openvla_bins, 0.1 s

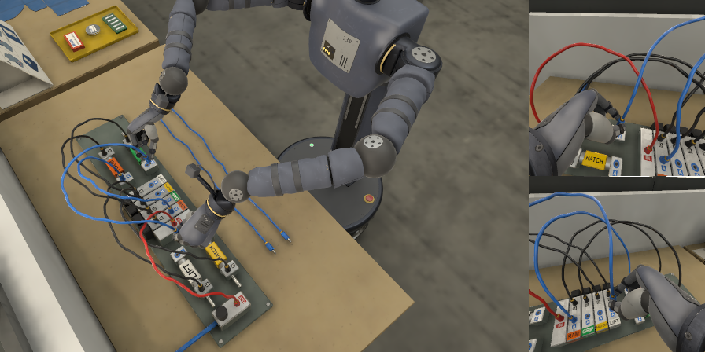R -326 -56 1175, 7 91 41, -100 9 -3, 0, tips 15 36 124, 16 58 126, 7 45 63, -10 43 56, -22 42 51. L -215 140 1069, -51 21 83, 41 -80 45, 0, tips 17 -37 124, 16 -58 126, 6 -45 62, -10 -43 56, -22 -42 51. Base. Camera 1155, 2 -53 -85

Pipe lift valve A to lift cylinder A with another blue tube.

126 138 140 126 126 132 0 128 128 128 128 128 128 128 128 128 128 128 128 128 128 128 125 137 140 127 124 129 0 128 128 128 128 128 128 128 128 128 128 128 128 128 128 128 128 128 128
